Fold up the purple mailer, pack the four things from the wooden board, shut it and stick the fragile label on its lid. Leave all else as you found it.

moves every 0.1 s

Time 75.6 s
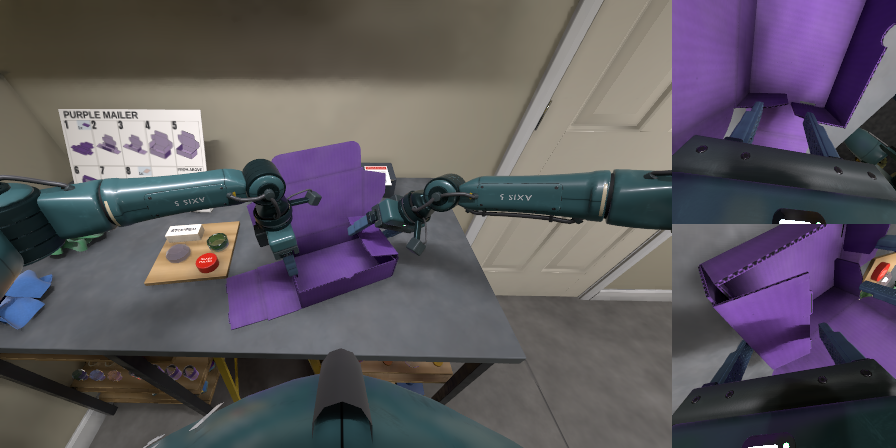C543 R516605361441576526420449468095e601535299 L474608343508600504535501406057e404545305 E501543

R496494499496500510500
R498495500496500511500
R499496501495500512500
R498497501495499511500
R497499500497499507500
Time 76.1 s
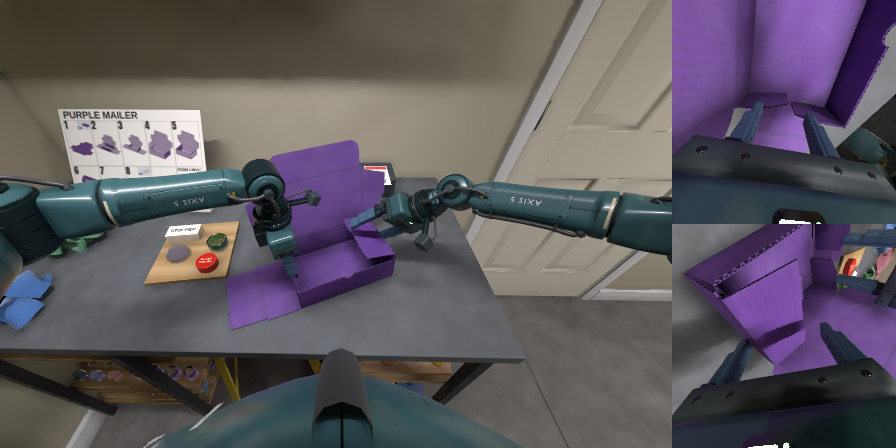C543 R517602361428566521431433473096e605544296 L474608343507600504534501406057e404545305 E501543

R496500500
hold
hold
R498504501499499500489e499508499
R500506503500499499478
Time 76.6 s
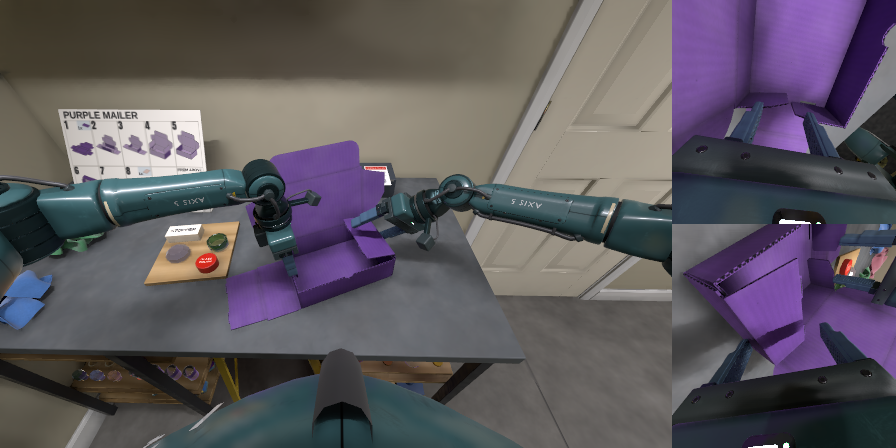C543 R517603361427565521432432473091e605546295 L474608343508600504534501406057e404545305 E501543

R501508503501500497500
R500508503502500495481
R498507502503499493500
R497507501504499491500
R496507501505500489500
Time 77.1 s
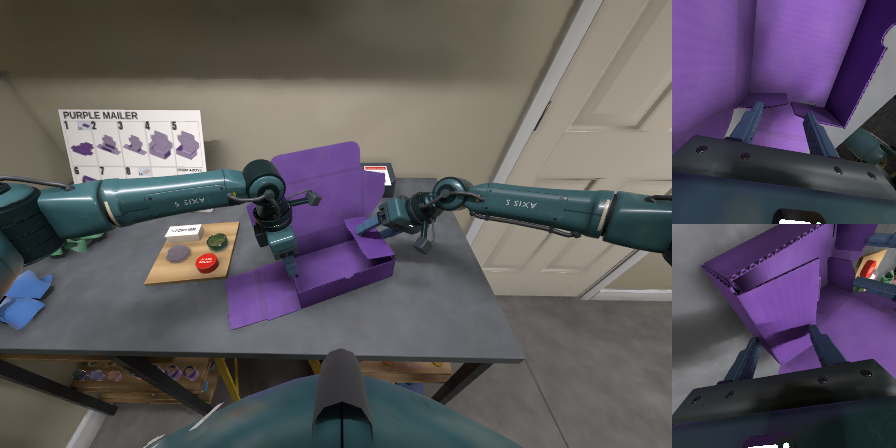C543 R518606361437573525423444469068e604543297 L474608343508600504535501406057e404545305 E501543

R496507501507501487495
R497508502508501486500 L498520495
R497509502508501486494
R498510502507500487500e482481511
R498512502505499488494
